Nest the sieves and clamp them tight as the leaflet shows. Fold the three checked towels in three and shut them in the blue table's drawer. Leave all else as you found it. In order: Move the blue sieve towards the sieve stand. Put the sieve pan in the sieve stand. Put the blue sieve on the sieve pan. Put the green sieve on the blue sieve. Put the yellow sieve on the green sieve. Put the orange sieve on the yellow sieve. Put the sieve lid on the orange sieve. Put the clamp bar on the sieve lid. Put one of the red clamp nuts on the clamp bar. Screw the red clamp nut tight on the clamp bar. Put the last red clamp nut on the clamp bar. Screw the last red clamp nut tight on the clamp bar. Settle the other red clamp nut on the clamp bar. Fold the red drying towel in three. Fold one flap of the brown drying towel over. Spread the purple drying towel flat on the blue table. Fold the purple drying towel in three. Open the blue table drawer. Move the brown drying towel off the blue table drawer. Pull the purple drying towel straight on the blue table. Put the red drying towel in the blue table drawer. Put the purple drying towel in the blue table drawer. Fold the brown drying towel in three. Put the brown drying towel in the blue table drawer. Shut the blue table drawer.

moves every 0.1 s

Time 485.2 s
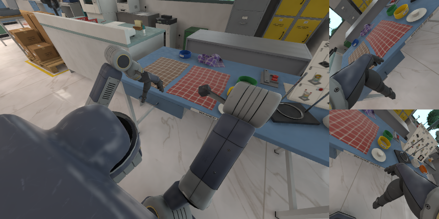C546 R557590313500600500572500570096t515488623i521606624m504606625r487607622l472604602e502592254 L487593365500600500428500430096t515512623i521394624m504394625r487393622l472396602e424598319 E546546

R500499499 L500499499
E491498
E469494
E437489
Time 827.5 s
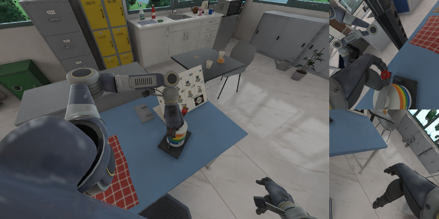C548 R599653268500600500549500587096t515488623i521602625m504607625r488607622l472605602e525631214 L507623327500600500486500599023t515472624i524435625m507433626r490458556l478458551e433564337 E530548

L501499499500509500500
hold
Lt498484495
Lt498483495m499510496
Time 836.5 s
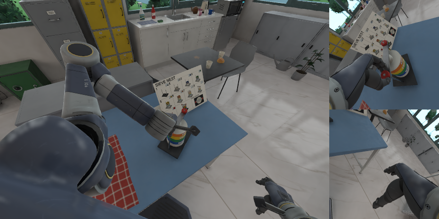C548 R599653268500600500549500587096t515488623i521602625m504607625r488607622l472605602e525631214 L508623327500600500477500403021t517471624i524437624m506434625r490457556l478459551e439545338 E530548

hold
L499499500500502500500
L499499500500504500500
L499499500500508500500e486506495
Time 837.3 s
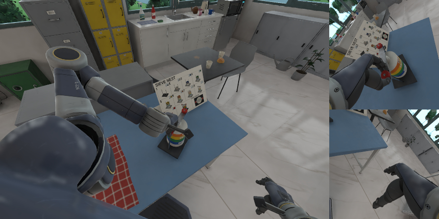C548 R599653268500600500549500587096t515488623i521602625m504607625r488607622l472605602e525631214 L508623327500600500456500410021t517472624i525437624m507434625r490457556l478459551e429547334 E530548

L499499500500514499500e474510487
L500499500500510499500
L500499500501506500500
L500499500501503500500
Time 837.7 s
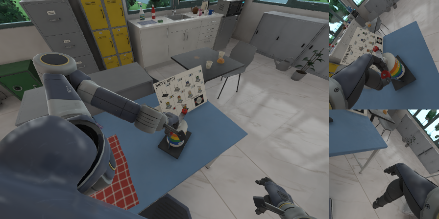C548 R599654268500600500549500587096t515488623i521602625m504607625r488607622l472605602e525630214 L508624327500600500444500417021t516471624i525437625m507434625r490457556l478459551e423549331 E530548

hold
L500499500500501500500
hold
hold
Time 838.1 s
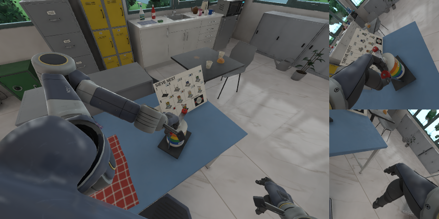C548 R599654268500600500549500587096t515488623i521602625m504607625r488607622l472605602e525630214 L508624327500600500443500418021t516471624i524437625m507433625r490457556l478459551e422549331 E530548

hold
L500499501500502500500
L500499501500504500500
L499499501501508500500
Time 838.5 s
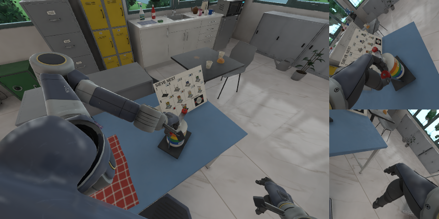C548 R599654268500600500549500587096t515488623i521602625m504607625r488607622l472605602e525630214 L508624327500600499441500419021t515471624i524437625m507433625r490457556l478459551e421549330 E530548

L499499500501512500500
L499499500500515500500
L500500500500516500500e484495487
L500499500500516500500e485501488
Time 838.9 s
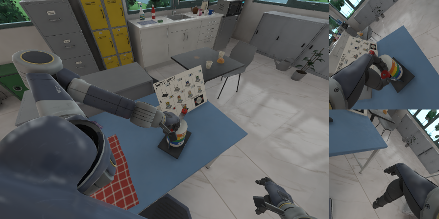C548 R599653268500600500549500587096t515488623i521602625m504607625r488607622l472605602e525631214 L508623326500600500426500433021t515471624i524437625m507433625r490457556l478459551e416546326 E530548

L500499501500514499500
L500499501501510499500e491498492
L500499501501506500500
Le499501499
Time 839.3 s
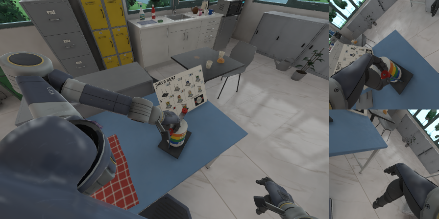C548 R599653268500600500549500587096t515488623i521602625m504607625r488607622l472605602e525631214 L508623327500600500417500445021t516471624i524437625m507433625r490457556l478459551e412545323 E530548

hold
L500499501500501500500
hold
hold
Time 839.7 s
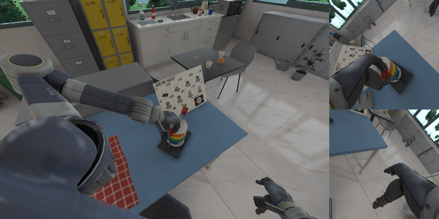C548 R599653268500600500549500587096t515488623i521602625m504607625r488607622l472605602e525631214 L508623326500600500416500446021t516471624i524437625m507433625r490457556l478459551e412546323 E530548

L500499501501502500500
L500499501501505500500
L500500501500508500500e496498496
L500500500500512500500e493501494
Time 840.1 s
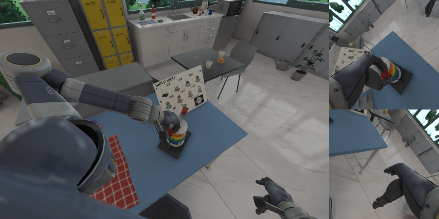C548 R599653268500600500549500587096t515488623i521602625m504607625r488607622l472605602e525631214 L508623326500600500413500451021t516471624i524437625m507433625r490457556l478459551e411545322 E530548

L500499500500515500500e494501494
L500499500500517500500e495499495
L500499500500516500500
L500499500500514499500
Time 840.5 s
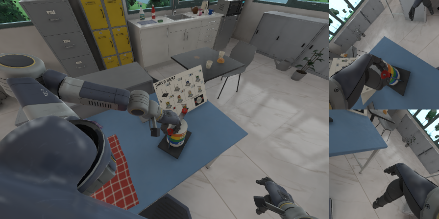C548 R599653268500600500549500587096t515488623i521602625m504607625r488607622l472605602e525631214 L508623326500600499404500471021t516471624i524437625m507433625r490457556l478459551e410544320 E530548

L500499500501510499500
L501499501501506500500
hold
hold
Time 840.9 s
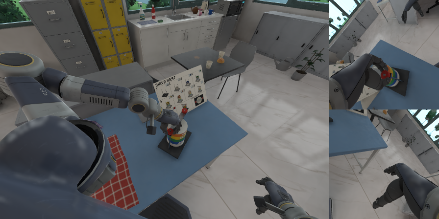C548 R600653268500600500549500587096t515488623i521602625m504607625r488607622l472605602e525631214 L508623326500600500402500480021t516471624i524437625m507433625r490457556l478459551e410544320 E530548

L501499500500503500500
L501499500500505500500
L501499500500508499500t498463483m499521490
L500499500501512499500e499509500
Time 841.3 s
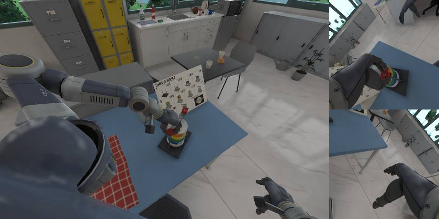C548 R599653268500600500549500587096t515488623i521602625m504607625r488607622l472605602e525631214 L508623326500600499401500487021t516471624i524437625m507433625r490457556l478459551e409545319 E530548

L500499500501515500500
L501499500500517500500
L501499500500516500500
L501499500500514500500
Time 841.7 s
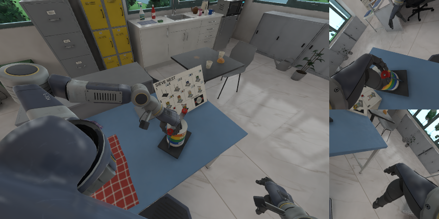C548 R599653268500600500549500587096t515488623i521602625m504607625r488607622l472605602e525631214 L508623326500600500400500509021t516471624i524437625m507433625r490457556l478459551e408552320 E530548

L501499500500511500500
L501499500500507499500
hold
hold
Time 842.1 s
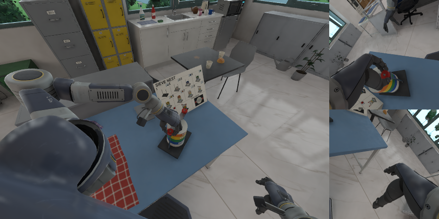C548 R599653268500600500549500587096t515488623i521602625m504607625r488607622l472605602e525631214 L508623326501600499402501519021t516471624i524437625m507433625r490457556l478459551e408556320 E530548

L501499500501503500500
L501499500501505500500
L501499500500508500500
L501499500500512500500e506507506
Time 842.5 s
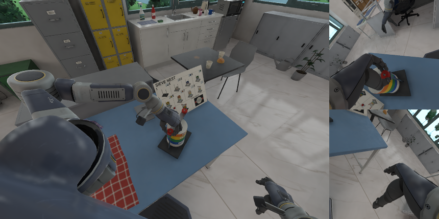C548 R599653268500600500549500587096t515488623i521602625m504607625r488607622l472605602e525631214 L507623326500600500403500525021t516471624i524437625m507433625r490457556l478459551e409558321 E530548

L501499500500515500500
L501499500501517500500
L501499500501516500500
L501499500500514500500e508504508
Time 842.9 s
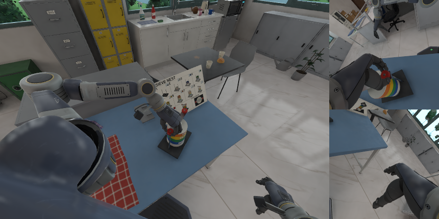C548 R599653268500600500549500587096t515488623i521602625m504607625r488607622l472605602e525631214 L507623327500600500411500545021t516471624i524437625m507433625r490457556l478459551e412561324 E530548

L501499500500511500500
L501499499500507500500
hold
hold
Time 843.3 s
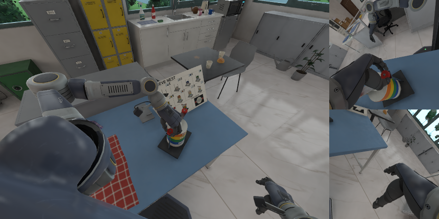C548 R599653268500600500549500587096t515488623i521602625m504607625r488607622l472605602e525631214 L507623326500600500416500554021t516471624i524437625m507433625r490457556l478459551e413562326 E530548

L501499499500503499500
L501499499500506500500
L501499499501510500500
L501499499501514500500
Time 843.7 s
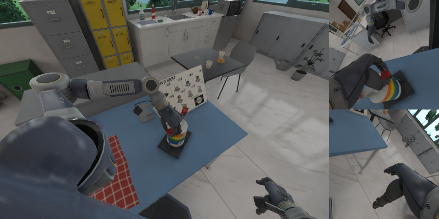C548 R599653268500600500549500587096t515488623i521602625m504607625r488607622l472605602e525631214 L507623327500600500420500560021t516471624i524437625m507433625r490457556l478459551e415563327 E530548

L501499500500518500500e515504511
L501499500500520500500t496463483
L501499499500519500500
L501499499500517500500e515500510
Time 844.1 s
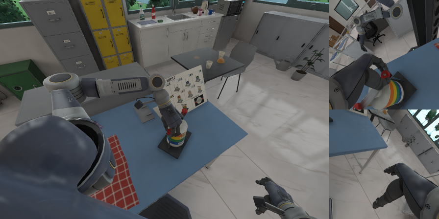C548 R599653268500600500549500587096t515488623i521602625m504607625r488607622l472605602e525630214 L507623327500600500438500579021t516471624i524437625m507433625r490457556l478459551e420565331 E530548

L501499499500512500500
L501499499500508500500
hold
hold
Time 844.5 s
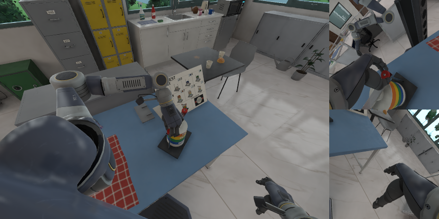C548 R599653268500600500549500587096t515488623i521602625m504607625r488607622l472605602e525631214 L507623327500600500448501585021t517471624i524437625m507433625r490457556l478459551e423564333 E530548

L501499499501503500500
L501499499501506500500
L501499499500511500500
L501499499500515500500
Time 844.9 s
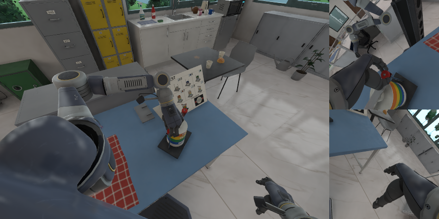C548 R599653268500600500549500587096t515488623i521602625m504607625r488607622l472605602e525631214 L507623327500600500453500588021t516471624i524437625m506433625r490457556l478459551e425565334 E530548

L501499499500518500500e517498509
L501499499500519500500
L501499499500519500500
L501499499500517500500
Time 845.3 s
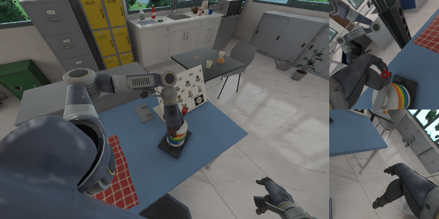C548 R599653268500600500549500587096t515488623i521602625m504607625r488607622l472605602e525631214 L507623327500600500479500598021t517471624i524437625m506433625r490457556l478459551e432565337 E530548

L501499499500512500500
L501499498501508500500t495463482m499522489e510495504
L501499498501505500500
hold
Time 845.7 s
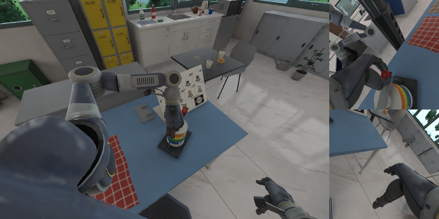C548 R599653268500600500549500587096t515488623i521602625m504607625r488607622l472605602e525631214 L507623327500600500491500600021t517471624i524437625m507433625r490457556l478459551e435563338 E530548

hold
Lt496480494i498507498m500511496
Lt500501500i500501500m500501500
Lt500501500i500499500m500499500
Lt499502500i500498500m500497500
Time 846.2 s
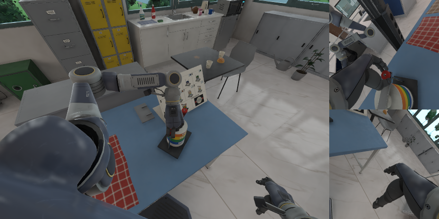C548 R599653268500600500549500587096t515488623i521602625m504607625r488607622l472605602e525631214 L507623327500600500491500600026t518474625i525435625m507432626r490457556l478459551e435563338 E530548

Lt499502500i500496500m500496500
Lt498508500i500492500m500492500r500501502l500501501
Lt497510499i499490500r500502506l501503503
Lt498506499i499494500m500497499r500501503l501502505
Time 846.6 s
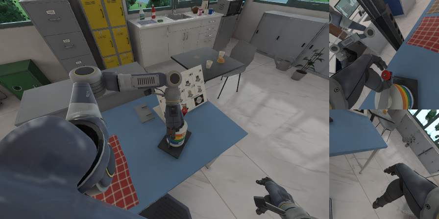C548 R599653268500600500549500587096t515488623i521602625m504607625r488607622l472605602e525631214 L507623327500600500492500600043t516482624i524426625m507424626r490458560l479461553e435563338 E530548

Lt499501500r500503504
Lr500502504l500500502
Lr500501505l500500502
hold
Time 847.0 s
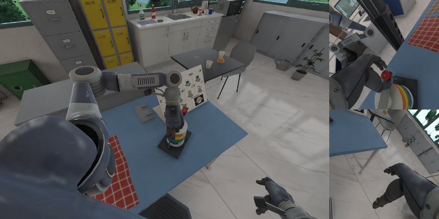C548 R599653268500600500549500587096t515488623i521602625m504607625r488607622l472605602e525631214 L507623327500600500492500600043t515482624i524425625m507425625r490460565l478461557e435563338 E530548

Ll500500502
hold
Ll501500502
L500500499500498500500
L500500499500493500500
L500499498500485500500
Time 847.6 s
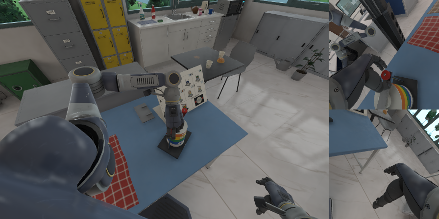C548 R599653268500600500549500587096t515488623i521602625m504607625r488607622l472605602e525631214 L507623327500600500487500599042t515482624i524425625m507425625r490460566l479461559e434564338 E530548

L499499498500476500500e478502490
L499500498500467500500
L500500498500461500500e465497481
L501500498500458499500
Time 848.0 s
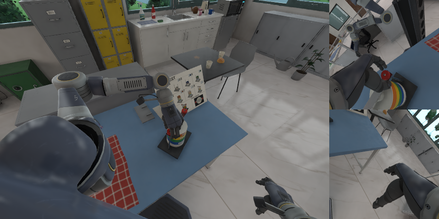C548 R599653268500600500549500587096t515488623i521602625m504607625r488607622l472605602e525630214 L507624327500600500444500583042t515482624i524425625m507425625r490460566l479461560e422564332 E530548

L501499498500457499500e466492476
L501499498500457500500
L501499499500457500500e479478480
L501499499500461500500
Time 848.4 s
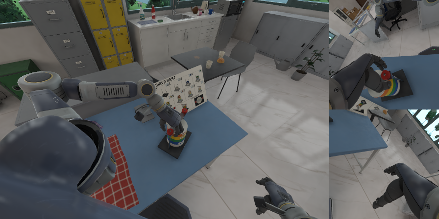C548 R599653268500600500549500587096t515488623i521602625m504607625r488607622l472605602e525631214 L508623327500600500405500532042t515482624i524425625m507425625r490460566l479461560e410558322 E530548

L501500499500466500500e496466491
L502500498500470499500
L501499498500471499500e501479496
L501499498499472500500e498502499
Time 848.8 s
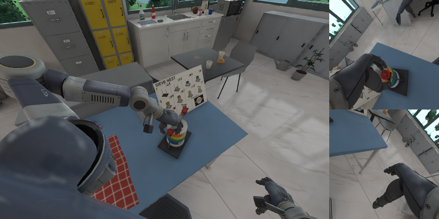C548 R599653268500600500549500587096t515488623i521602625m504607625r488607622l472605602e525631214 L508624326500600500401500485042t515482624i524425625m507425625r490460566l479461560e409545319 E530548

L501499499499472500500
L501500499500469500500
L502500500501464500500
L502499501501460500500
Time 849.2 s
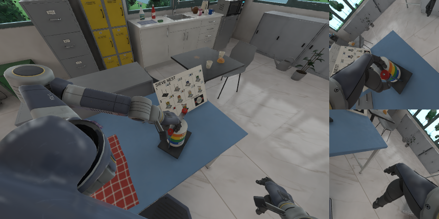C548 R599653268500600500549500587096t515488623i521602625m504607625r488607622l472605602e525631214 L508624326500600499414499448042t515482624i524425625m507425625r490460566l479461560e410555322 E530548

L502498501501457500500
L501499501500456500500
L501500501500456500500e557524532
L500501500500456501500e564515528
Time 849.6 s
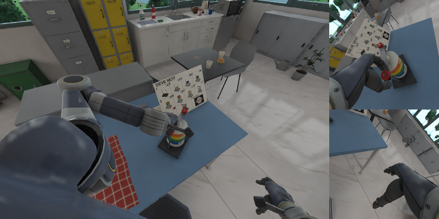C548 R599653268500600500549500587096t515488623i521602625m504607625r488607622l472605602e525631214 L508623327502600499469500405042t515482624i524425625m507425625r490460566l479461560e428569335 E530548

L500501499500456502500e565496525
L500500499500458502500e559479519
L500499500500463502500e548474511
L499499499500469501500e535477506
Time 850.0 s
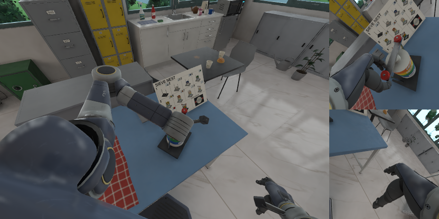C548 R599653268500600500549500587096t515488623i521602625m504607625r488607622l472605602e525631214 L508624327501600500529500404042t515482624i524425625m507425625r490460566l479461560e452564343 E530548

L499499499500479500500e522482501
L499500499500488500500e513486500
hold
hold
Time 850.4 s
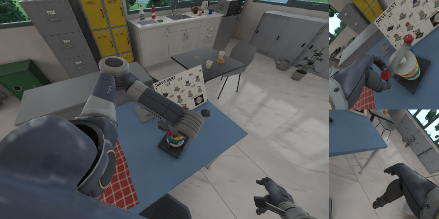C548 R599653268500600500549500587096t515488623i521602625m504607625r488607622l472605602e525631214 L508624327501600500549500413042t515482624i524425625m507425625r490460566l479461560e458558343 E530548

hold
hold
L500499499500499500500t500495500i500504500m500504501
hold
Lt500495500i500504500m500505500
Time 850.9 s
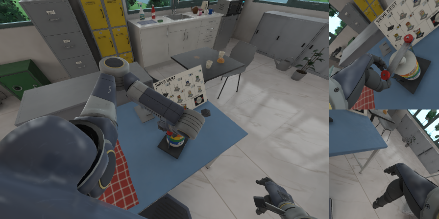C548 R599653268500600500549500587096t515488623i521602625m504607625r488607622l472605602e525631214 L508624327500600500550500413036t515479624i524428625m507428626r490460566l479461560e459558343 E530548

Lt500496500i500504500m500506500
Lt500496500i500504500m500506500
Lt500496500i500504500m500502500
Lt500498500i500504500m499500499
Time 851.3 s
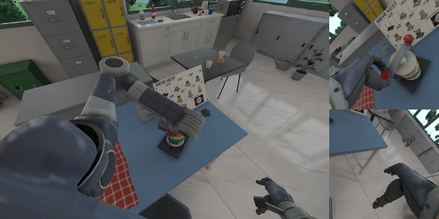C548 R599653268500600500549500587096t515488623i521602625m504607625r488607622l472605602e525631214 L508624327500600500550500413028t515475625i524433625m507432626r490460566l479461560e459558343 E530548

Lt499500500i500504500
Li500504500
Lt500495499i500501500m500502500
Lt501482495i499507498m500508498r500500498l500500498
Lt502478494i498509497m500510497r500500497l500500497
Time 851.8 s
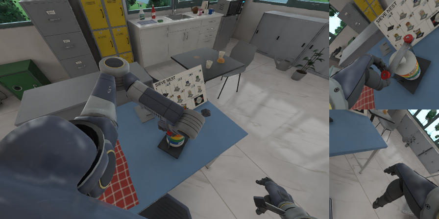C548 R599653268500600500549500587096t515488623i521602625m504607625r488607622l472605602e525631214 L508624327501600500550500413025t515473624i524436625m506432625r490460566l479461559e458558343 E530548

Lt502478493i498510497m500510496r500500497
Lt502475492i498512496m500512495r500500497l501499497
Lt503472489i498513495m499514494r500500497
Lt504468487i498515494m499516493r500500497l501499498
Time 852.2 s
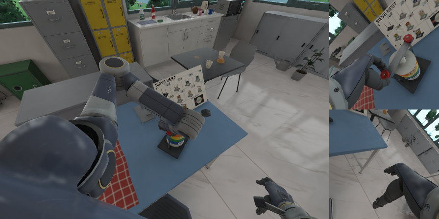C548 R599653268500600500549500587096t515488623i521602625m504607625r488607622l472605602e525631214 L508624327501600500550500413023t515472624i523437625m506432625r490460561l479460555e458558343 E530548

Lt504466486i498516494m499517493r500500497l500500498
Lt505463484i498517494m499518492l500500498
Lr500499497l500500498
L499499500500501500500m500518492l500499498
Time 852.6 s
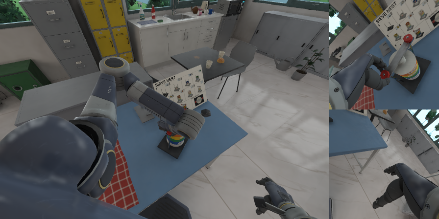C548 R599653268500600500549500587096t515488623i521602625m504607625r488607622l472605602e524631214 L508624327500600500550500413022t515472624i524437625m505433625r490460558l479460552e458558343 E530548

L499499500500503500500e499493499
L499499500500506500500t504467486i497515494m500516493r499499499e498483499
L499499499500510500500t504463483i497517493m499518492l500499499e497477498
L499499499501514500500r500499499e498472496
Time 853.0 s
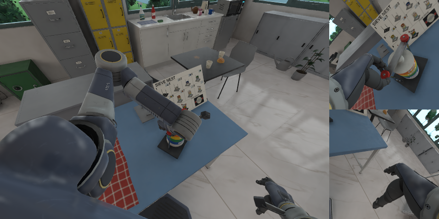C548 R599653268500600500549500587096t515488623i521602625m504607625r488607622l472605602e525630214 L508624327500600500539500408021t517472624i524437625m505433625r490459557l478458551e458552343 E530548

L499499499501518500500r500498499e492475496
L500499499500519500500t501464484
L500499499500518500500
L500499499500515500500e487491497
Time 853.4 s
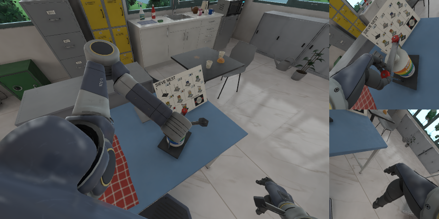C548 R599653268500600500549500587096t515488623i521602625m504607625r488607622l472605602e525631214 L508624327500600500516500401019t520470624i525437624m504434624r490457556l478458551e454545341 E530548

L499499499500510500500t496466484m501516493
L500499499500506500500
hold
Lt494467485i496516494
L499499500
Lt493467484
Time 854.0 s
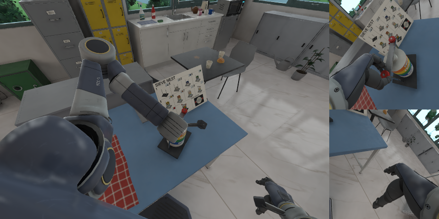C548 R599653268500600500549500587096t515488623i521602625m504607625r488607622l472605602e525631214 L508624327500600499507499400019t521470624i524438624m505434624r490457556l478458551e451543341 E530548

L499499499501501500500
L499499499501503500500t492466484
L498499499500506500500
L498499499500511500500t491467484
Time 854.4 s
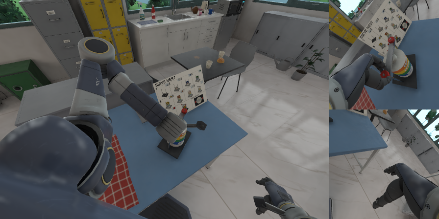C548 R599653268500600500549500587096t515488623i521602625m504607625r488607622l472605602e524631214 L508624327500600500503500400019t521470624i523438624m505434624r490457556l478458551e450543340 E530548

L498499499500515500500
L498499499500518500500e471504495
L498499499500520500500t489467484e467508493
L498499499500519500500e468509492
